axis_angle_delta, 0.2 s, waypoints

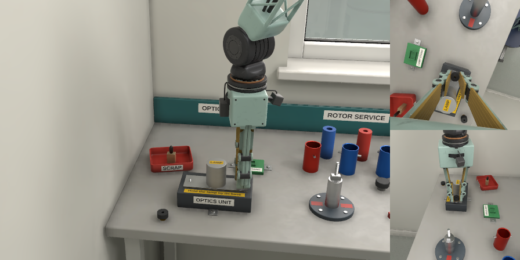R 601 -566 77, 0 0 -100, -17 99 0, 27. Base. Camera 572 499 745, 12 -88 -46, -99 -14 0

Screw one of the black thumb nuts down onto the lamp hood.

position: 0.0 0.0 0.0; rotation: 0.01 0.02 1.00 0.3; gripper: 3.7
base: 0.0 0.0 0.0
